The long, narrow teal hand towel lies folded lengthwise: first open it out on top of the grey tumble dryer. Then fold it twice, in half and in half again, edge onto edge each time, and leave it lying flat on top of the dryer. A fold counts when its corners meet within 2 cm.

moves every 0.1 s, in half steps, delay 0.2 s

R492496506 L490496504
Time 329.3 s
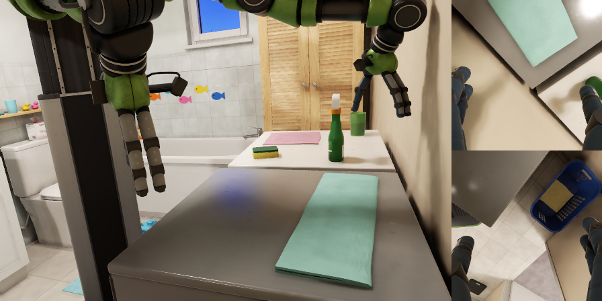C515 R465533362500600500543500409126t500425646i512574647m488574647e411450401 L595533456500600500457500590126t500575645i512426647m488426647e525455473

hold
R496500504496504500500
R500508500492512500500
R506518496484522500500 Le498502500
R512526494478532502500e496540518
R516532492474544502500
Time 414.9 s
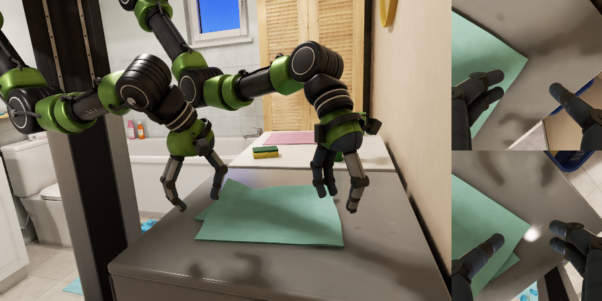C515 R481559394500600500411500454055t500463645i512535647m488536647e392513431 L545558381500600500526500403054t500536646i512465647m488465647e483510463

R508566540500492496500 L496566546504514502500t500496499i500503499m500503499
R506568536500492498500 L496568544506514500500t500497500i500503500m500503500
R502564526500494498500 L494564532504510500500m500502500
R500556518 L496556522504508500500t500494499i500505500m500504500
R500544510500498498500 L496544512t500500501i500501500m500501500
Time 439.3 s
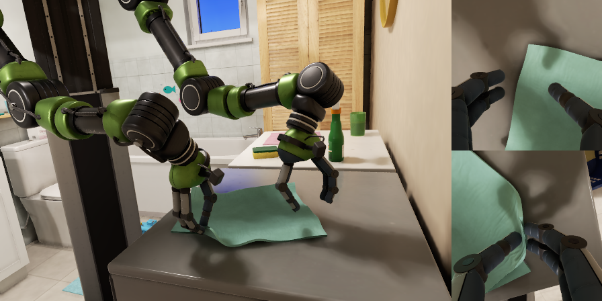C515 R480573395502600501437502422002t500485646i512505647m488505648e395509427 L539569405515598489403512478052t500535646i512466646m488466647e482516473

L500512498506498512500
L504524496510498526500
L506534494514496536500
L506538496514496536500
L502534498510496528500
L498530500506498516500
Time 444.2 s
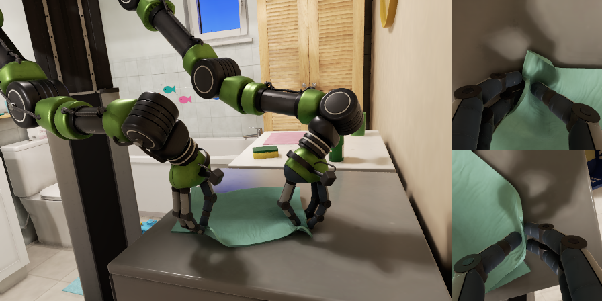C515 R480573395502600501437502422002t500485646i512505647m488505648e395509427 L534579403491600498404491475005t500513645i512486646m488496646e492505464

L494466502488500486500
L496468502488498486500
L496474502
hold
L498492502498500498500
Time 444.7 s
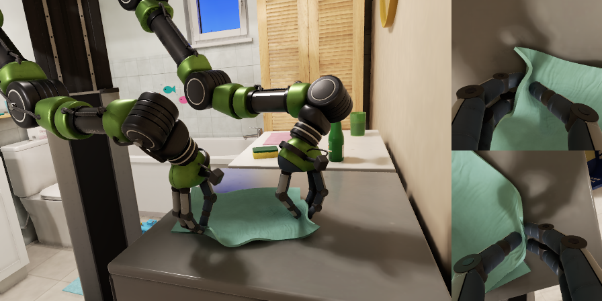C515 R480573395502600501437502422002t500485646i512505647m488505648e395509427 L533574403500599490403497476001t500511644i512490645m488496646e486513470

hold
hold
R496476516498500500500 L498478510488496498500
R494454532498502500500 L496458520476490496500
R492436546498502502500 L496440530466486496500
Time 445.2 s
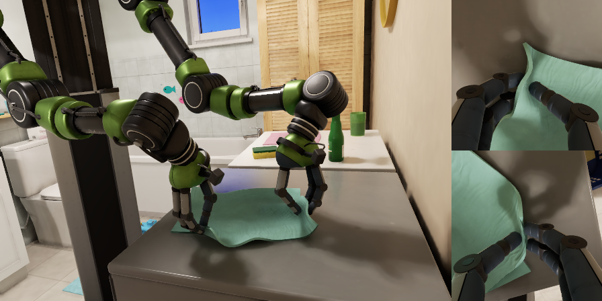C515 R480573395502600501437502422002t500485646i512505647m488505648e395509428 L534572403502599487403499475001t500511644i512490645m488496646e484515472

R491428552 L494432536462486496500
R491428554498502502500 L496430538462486496500
R493430554500504502500 L496432538464486498500
R493432556 L498434536466486498500
R495430556 L498434538468488500500
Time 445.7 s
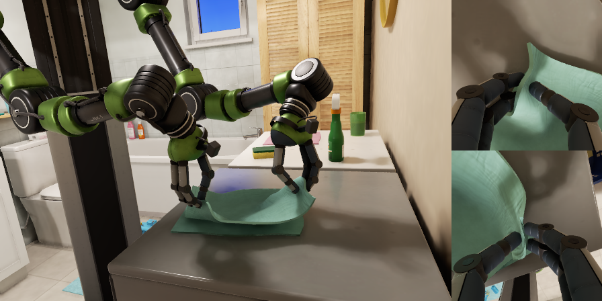C515 R479561403501600500437501423002t500485646i512505647m488505648e392513432 L533561408506594466405495468001t500511644i512490645m488496646e478521482

R495430560500502502500 L498434540468488500500
R495428562 L498432542468488500500
R495426566500504500500 L498430544470488502500
R495426568 L500428546472490502500
R495426570 L500426548474490502500
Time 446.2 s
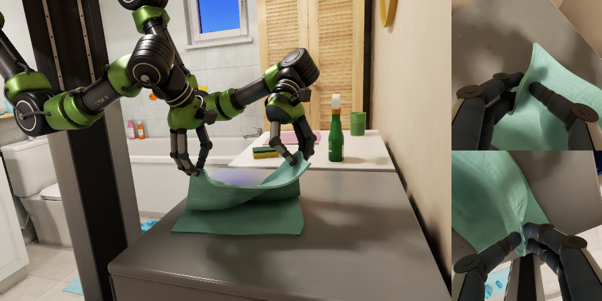C515 R478548415500600500435500424002t500485646i512505647m488505648e391515437 L534548415510584447409487462001t500511644i512490645m488496646e472526491

R495428570500502500500 L501426550474490502500
R497428572500502500500 L501428552474490504500
R497430574 L501430554476492504500
R499432576500504500500 L503434556476492504500
R499436576 L501438556476490502500
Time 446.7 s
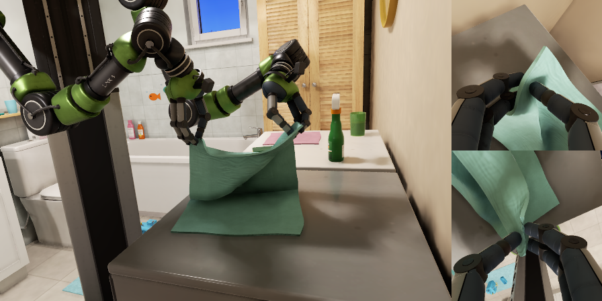C515 R478534428501600500434500425002t500485646i512505647m488505648e393516442 L534534424512574434412478459001t500511644i512490645m488496646e468528498

R501444574500504500500 L501446556478490500500
R503450570502504500500 L501452554480490498500
R503456568 L503458554482490496500
R505460566502504500500 L503462556482490496500
R505464568500504500500 L505464558484490494500
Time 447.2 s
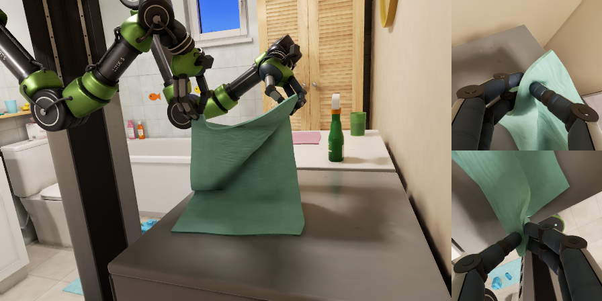C515 R479523442501600500432500427002t500485646i512505647m488505648e396515447 L535523435516564425415471457001t500511644i512490645m488496646e466529502

R507470566500504500500 L505468558486490494500
R505478550 L502478544490492494500
R502486530500502500500
hold
hold
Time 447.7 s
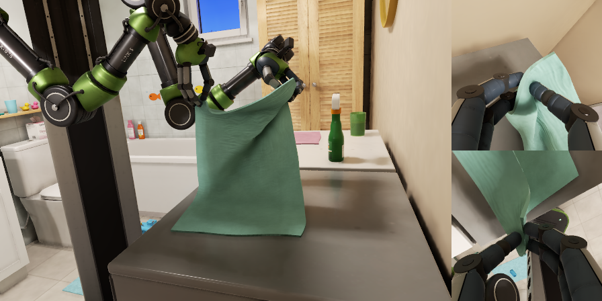C515 R481517454500600500430500428002t500485646i512505647m488505648e399513452 L537517445523555420417469454001t500511644i512490645m488496646e462530506

hold
hold
hold
hold
hold
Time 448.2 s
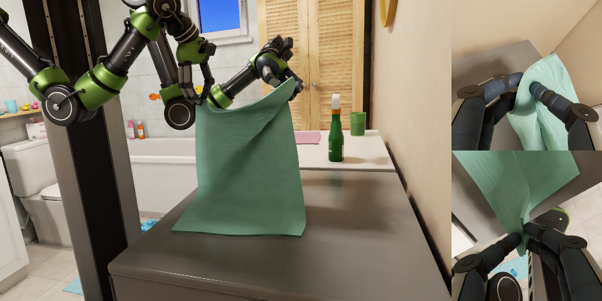C515 R481516455500600500430500429002t500485646i512505647m488505648e400513453 L537517445524555420417469454001t500511644i512490645m488496646e462530506

hold
hold
hold
hold
hold
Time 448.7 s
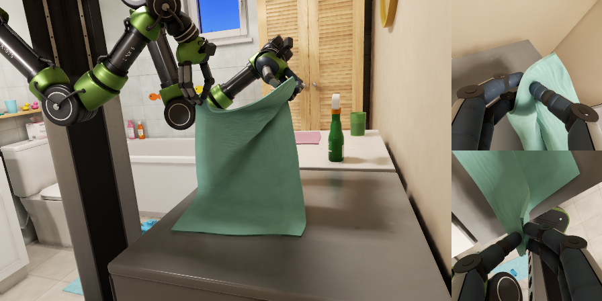C515 R481516455500600500430500429002t500485646i512505647m488505648e400513453 L537517445524555420417469454001t500511644i512490645m488496646e462530506

hold
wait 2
R502512518500498500500 L500510520502494496500
R506526536500496500500 L506524538506490492500
R511540552 L509536552508486486500
R511544556500496500500 L509542554510486484500
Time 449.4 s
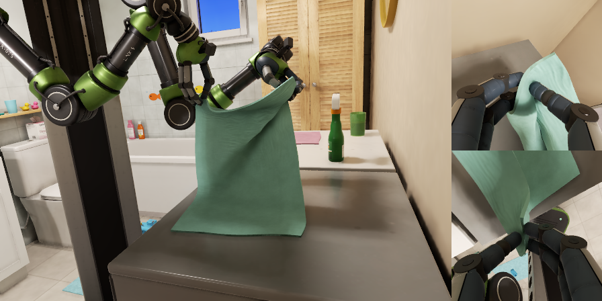C515 R481517455500600500430500429002t500485646i512505647m488505648e400513453 L537517446524555420417470454001t500511644i512490645m488496646e461530506

R511550552500496498500 L509548550514484482500
R508552546 L506552544518486484500
R506556538 L504554536526486486500
R504554530 L502552528530488490500
R502548512 L500544510528492498500
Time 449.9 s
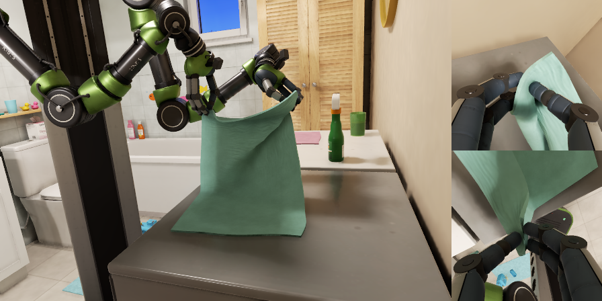C515 R484526465500600500432500427002t500485646i512505647m488505648e397515457 L540525455537557427419481444001t500511644i512490645m488496646e454532508

R496540492 L496536492518498506500
R492526470500500500500 L492524470506506512500
R488516454 L490516456498512516500
R485510444 L487510446494514516500
R483510440 L487510442494514516500
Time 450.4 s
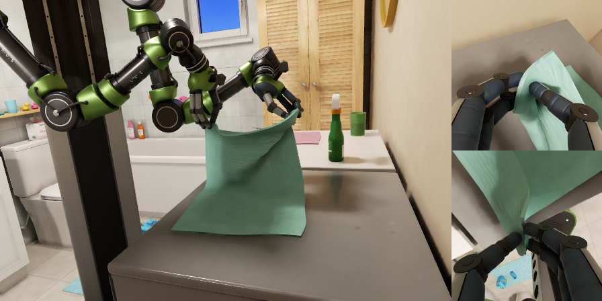C515 R484535466501600500432500427002t500485646i512505647m488505648e394517458 L540534457541567438421491439001t500511644i512490645m488496646e452532508

R483516438 L485514440498514512500
R483522440 L485520440504512512500
R483528442 L485526440510512510500
R485534444 L485532442514512510500
R485538446 L485536444518512508500
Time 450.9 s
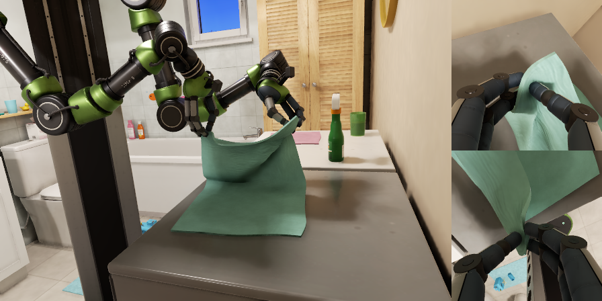C515 R482538455501600500432501427002t500485646i512505647m488505648e392518454 L538538446528569433417482447001t500511644i512490645m488496646e456531506

R485540450 L485538450520512506500
R488530464 L490526464516510504500
hold
hold
L498500500502500500500
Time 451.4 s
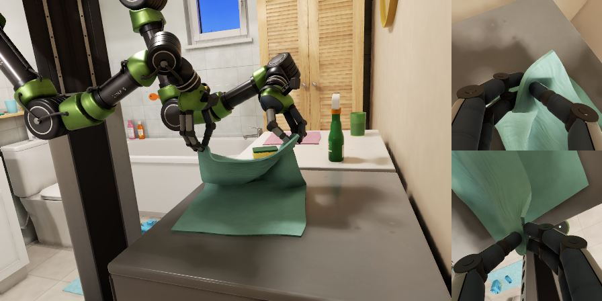C515 R479545445500600500432500426002t500485646i512505647m488505648e388520450 L535545435519578440414483451001t500511644i512490645m488496646e461530502

hold
R498498500 L498498500
hold
hold
R498498500
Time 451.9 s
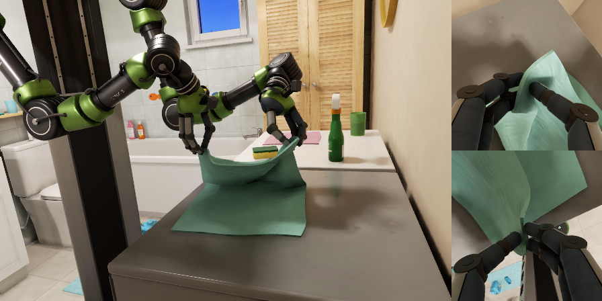C515 R479546444500600500432500426002t500485646i512505647m488505648e388520450 L535546434518579442414484452001t500511644i512490645m488496646e462530502

R500498500 L498498500
hold
hold
hold
hold
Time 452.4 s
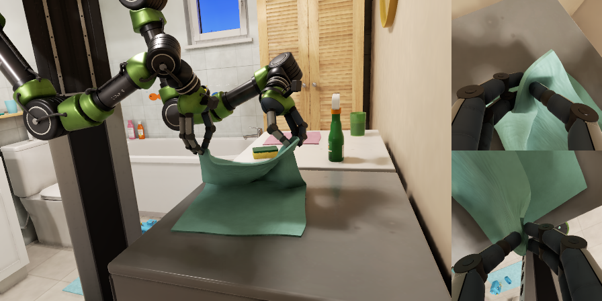C515 R479546443500600500432500427002t500485646i512505647m488505648e388520450 L535546434518579442414484452001t500511644i512490645m488496646e462530502

hold
R494502486500502500500 L494508486504502500500
R490508472500506500500 L494518470508504500500
R488516458500508500500 L492526458512508500500
R486520454500510500500 L492530452516508500500
R486524454500510500500 L490532452516510500500
R486526454500510500500 L490534454518510500500
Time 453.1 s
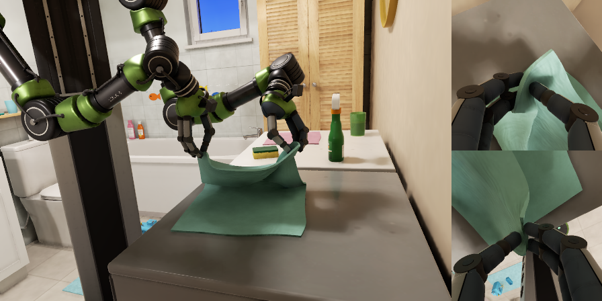C515 R479547439500600500430500428002t500485646i512505647m488505648e388520449 L535549430517581444413486453001t500511644i512490645m488496646e463530500

R486528456498510500500 L490534456518510500500
R486532458498512500500 L492534456518510500500
R486536460498512500500 L492534456518510500500
R486540460500512500500 L492536456518512500500
R488542462500510498500 L492536458518512500500
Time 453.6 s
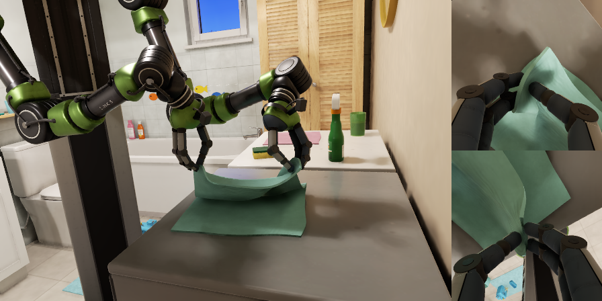C515 R476553430500600500425500434002t500485646i512505647m488505648e385521447 L533556421513588454410491458001t500511644i512490645m488496646e467528495

R488544466500510498500 L490536460518512500500
R488544470500510498500 L492534466520512500500
R490542474500510500500 L492532470520512500500
R490542478500510500500 L494532474522512500500
R492542480500510500500 L494532476522510500500
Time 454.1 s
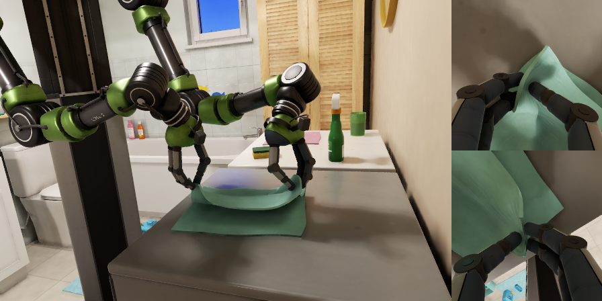C515 R474562423501600500421501439002t500485646i512505647m488505648e382522445 L532564413510593464407496464001t500511644i512490645m488496646e472525489

R492544484500510500500 L494532480524510500500
R494542486498508500500 L494530482522508498500
R494530492 L494522490518506498500
L496510494
R496504498500502498500 L498502500504502500500
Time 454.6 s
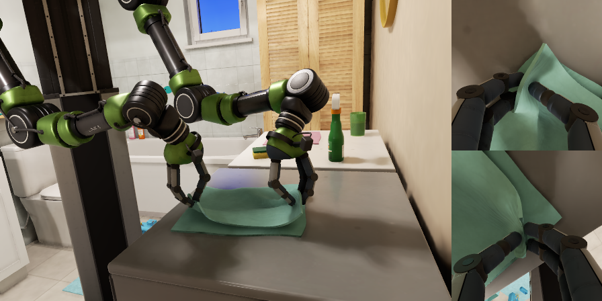C515 R473570419500600500417500444002t500485646i512505647m488505648e380523445 L531570409508597478404502471000t500511644i512490645m488496646e476522481

L498498500
hold
R498498502500500500500
hold
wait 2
R498500504
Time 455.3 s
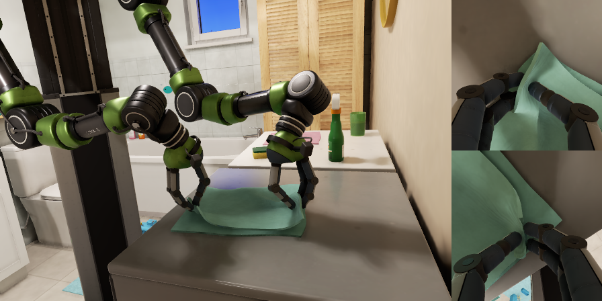C515 R473571419501600500416500445002t500485646i512505647m488505648e379523445 L531572408508598481404502472000t500511644i512490645m488496646e477521480

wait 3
R496498500
hold
hold
R496502500 L494502504
R494508498 L490508506
R492512498 L488512508
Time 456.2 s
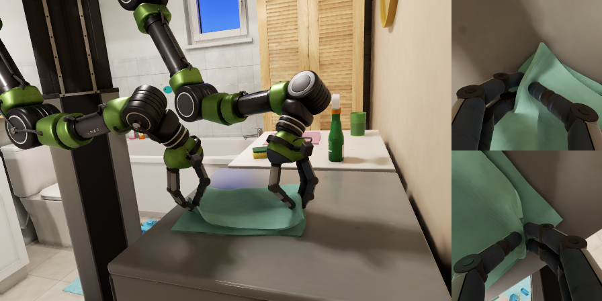C515 R473572419500600500416500445002t500485646i512505647m488505648e379524445 L531572408508598481404502472000t500511644i512490645m488496646e477521480

R490514498 L488512508
L490508508
L492504506
hold
hold
